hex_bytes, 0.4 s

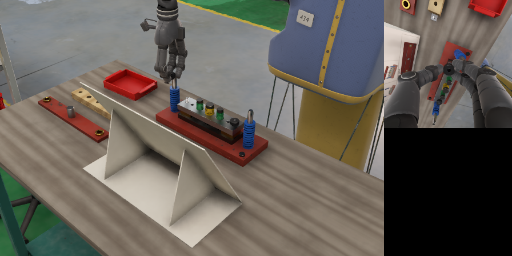R -71 618 1159, 0 100 1, 43 -1 90, 18, tips 0 -21 176, 15 19 178, -15 19 178. Camera 1651, -1 58 82, 100 1 0

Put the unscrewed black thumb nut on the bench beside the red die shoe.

B758C5A4180C7FCA56FBE80080080080080080080080D7F9
